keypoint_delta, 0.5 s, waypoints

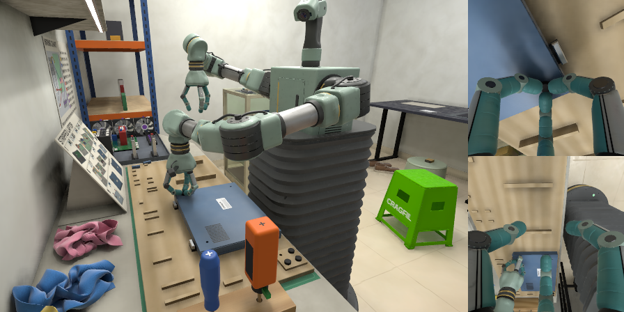R -149 190 1134, 0 100 0, 99 0 -14, 60, tips 0 -38 146, 33 19 147, -33 19 147. L -170 425 819, 0 100 0, -92 0 -39, 9, tips 0 12 132, 11 -8 132, -11 -7 133. Base. Camera 467, 0 33 94, 100 0 0

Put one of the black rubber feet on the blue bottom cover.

R500500500495500500504500499t500500500i500500500m500500500 L500502500508500504491500496t500496497i491504494m507503495 B500500500
